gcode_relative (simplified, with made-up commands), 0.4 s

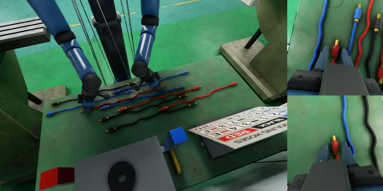R 350 -241 24, 3 -50 -87, -100 -5 0, 36. L 328 202 24, -3 51 -86, 100 5 -1, 33. Base. Camera 727 11 667, -49 11 -87, 28 96 -4

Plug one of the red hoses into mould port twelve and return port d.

T1 G91 G1 X0.3 Y-0.5 Z-4.8
T2 G91 G1 X0.2 Y0.4 Z-4.5 A-0.2 B-0.1 C0.0 S33.4
